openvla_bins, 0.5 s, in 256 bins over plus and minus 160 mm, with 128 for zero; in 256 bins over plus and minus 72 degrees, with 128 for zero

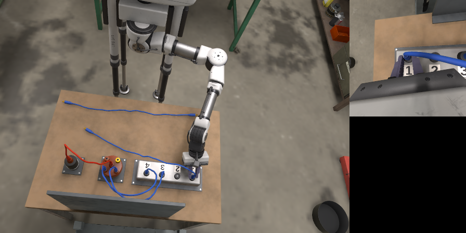R 86 273 1200, -6 88 48, -98 3 -18, 22. Base. Camera 1256, 16 -44 -88

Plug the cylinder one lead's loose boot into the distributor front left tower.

124 105 117 127 124 129 50 128 128 128
